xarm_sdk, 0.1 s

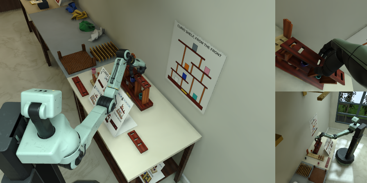R 406 741 1011, 0 1 -100, 85 53 0, 49, tips 20 18 149, 31 86 150, 8 87 150, -13 45 71. Base. Camera 363 -513 2111, 3 70 -72, 100 -1 4
arm.set_servo_cartesian([405.6, 741.3, 1010.9, 179.8, -0.5, 122.3])
arm.set_gripper_position(365)
arm.move_thumb(19.9, 17.9, 148.9)
arm.move_index(30.9, 86.5, 150.1)
arm.move_middle(7.8, 86.5, 150.2)
arm.move_ring(-13.5, 45.5, 70.7)
base.move(0.0, 0.0, 0.0)

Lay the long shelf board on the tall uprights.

arm.set_servo_cartesian([405.7, 740.9, 1006.5, 179.8, -0.1, 122.3])
arm.set_gripper_position(256)
arm.move_thumb(23.5, 57.0, 138.9)
arm.move_index(28.8, 66.2, 145.0)
arm.move_middle(7.1, 67.4, 143.8)
arm.move_ring(-13.5, 45.0, 71.3)
